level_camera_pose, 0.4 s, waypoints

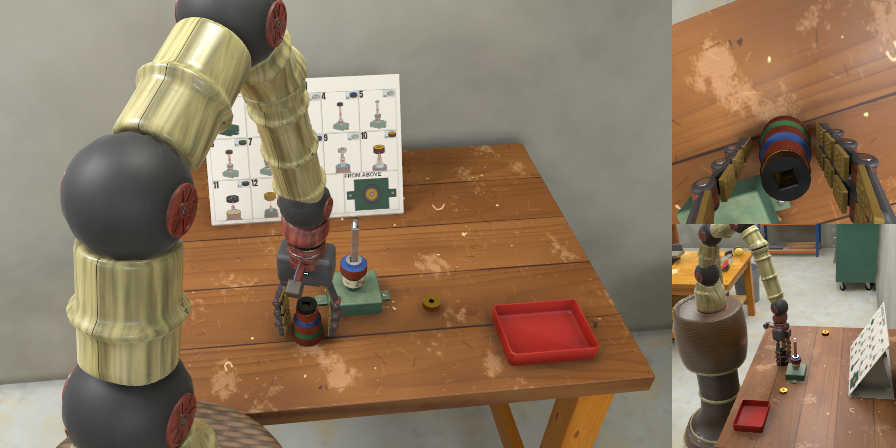R -42 953 865, 0 100 0, -99 0 16, 74. Camera 1783, 1 64 77, 100 -1 0
R490738466500600500401500516074

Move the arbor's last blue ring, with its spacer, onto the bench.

R492698469500600500401500516068
